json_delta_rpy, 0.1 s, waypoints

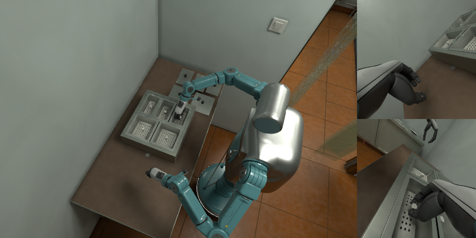R 516 -138 102, -6 2 -100, 28 96 0, 10, tips 15 33 124, 21 59 126, 4 56 125. L 491 332 208, 20 -3 -98, -97 14 -20, 28, tips 15 -25 125, 22 -69 125, 4 -69 126. Base. Camera 327 658 1426, 12 -50 -86, -93 -35 7

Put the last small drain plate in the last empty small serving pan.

{"right": {"position": {"x": 0.1, "y": 0.2, "z": -4.1}, "rotation": {"roll": -0.1, "pitch": -0.3, "yaw": 0.0}, "grip": 0.00, "thumb": {"thumb_x": 1.7, "thumb_y": 12.6, "thumb_z": -3.9}, "index": {"index_x": -0.7, "index_y": -10.2, "index_z": -3.3}, "middle": {"middle_x": 0.2, "middle_y": -3.1, "middle_z": -1.6}}, "left": {"position": {"x": 0.2, "y": -0.4, "z": -0.1}, "rotation": {"roll": 0.0, "pitch": 0.4, "yaw": -0.1}, "grip": 0.30, "thumb": {"thumb_x": 0.2, "thumb_y": 0.5, "thumb_z": 0.0}, "index": {"index_x": 0.0, "index_y": -0.7, "index_z": 0.0}, "middle": {"middle_x": -0.9, "middle_y": 0.0, "middle_z": -0.1}}, "base": {"forward": 0.1, "left": -0.1, "turn_left": 0.0}}
